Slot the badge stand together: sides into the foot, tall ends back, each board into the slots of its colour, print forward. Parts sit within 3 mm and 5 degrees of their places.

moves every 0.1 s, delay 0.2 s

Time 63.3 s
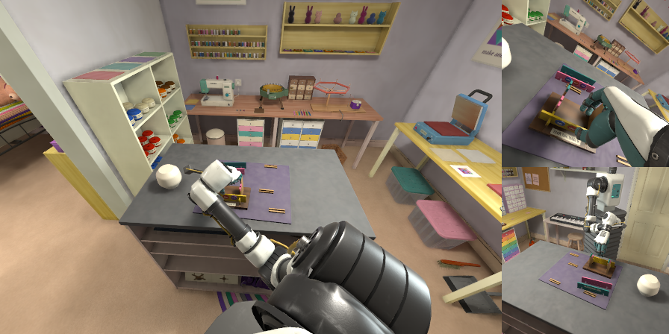C541 R476633377492599511520491598032t515523624i524570625m506570625r490541562l479539557e522631299 E451541

R500476502r500500502l500499502
R500487502r500500502
Rl501500501
Rr500499501
hold
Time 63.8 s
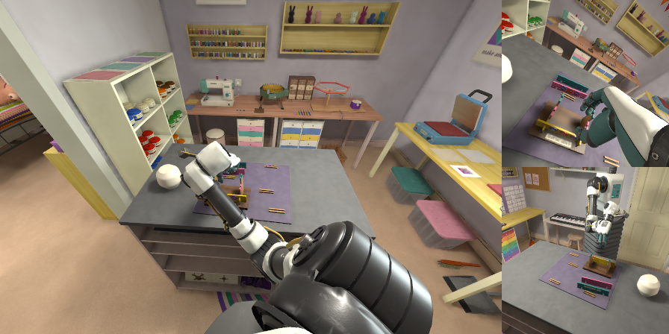C541 R476619376492599511520491598032t515523624i524570625m506570626r490541566l479539559e516627306 E451541

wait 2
B503498504
B510493517
B521486534
B531479549
R498503507 B538475558
B541473564
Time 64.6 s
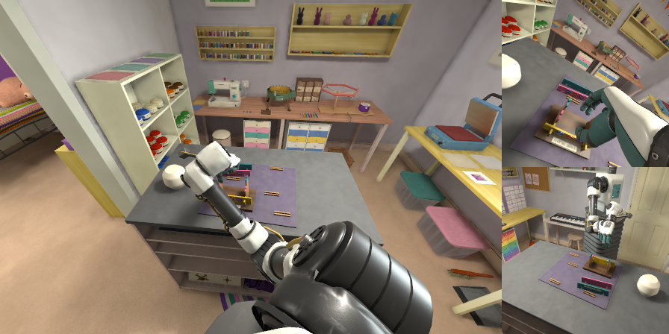C540 R475619378492599511520491598032t515523624i524570625m506570625r490540566l479539559e515627308 E451541

B539475562
B534478554
B525483541
B514490524
hold
